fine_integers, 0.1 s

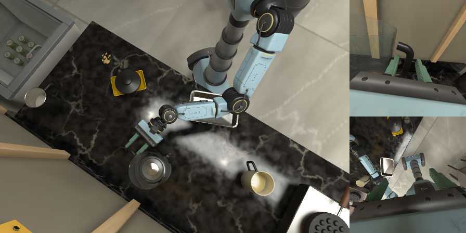R 350 68 702, 0 0 -100, 0 -100 0, 110. L 634 547 294, 84 52 -16, 53 -85 2, 43. Camera 467 641 1199, -4 -21 -98, -98 21 -1
35018,6845,70230,31401,-42,17,11000,63439,54677,29413,-20730,-6148,-17669,4274

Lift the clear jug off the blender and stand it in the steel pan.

34989,6842,70233,31401,-43,10,11000,63720,54789,29374,-20732,-6150,-17672,4274
